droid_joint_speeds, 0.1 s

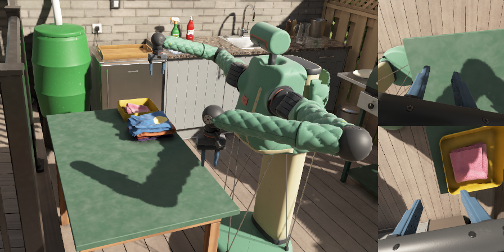R joints 106 112 -89 123 -86 106 -78, 392 -700 1066, 1 0 -100, 100 0 1, 68. L joints 127 70 -123 133 -80 84 -52, 548 337 1034, 0 1 -100, 94 -34 0, 39. Torso joints 625. Base. Camera 1232 1521 1856, -40 -81 -44, -91 41 7

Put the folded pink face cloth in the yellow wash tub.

[0.00, -0.01, 0.01, 0.00, 0.00, 0.04, 0.01, 0.38, 0.00, 0.00, 0.00, 0.00, 0.00, 0.00, 0.00, 0.64, 0.000, 0.000, 0.000, 0.00]
